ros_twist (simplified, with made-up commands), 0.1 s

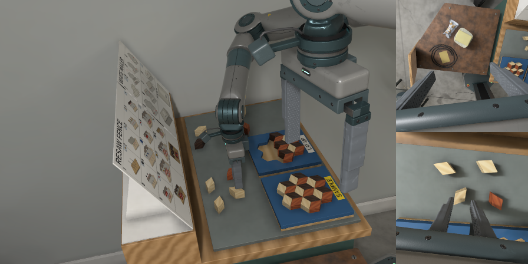R 559 -318 75, -1 0 -100, -31 -95 0, 39. L 648 199 549, 0 0 -100, 0 -100 0, 128. Base. Camera 965 610 955, -26 -79 -56, -91 39 -13

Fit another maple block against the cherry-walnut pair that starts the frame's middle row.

right_twist: {linear: {x: 0.002, y: 0.001, z: 0.005}, angular: {x: 0.00, y: 0.03, z: 0.02}}
right_gripper: {position: 0.039}
left_twist: {linear: {x: -0.004, y: 0.001, z: 0.002}, angular: {x: 0.00, y: 0.00, z: 0.00}}
left_gripper: {position: 0.128}
cmd_vel: {linear: {x: 0.000, y: 0.000}, angular: {z: 0.00}}
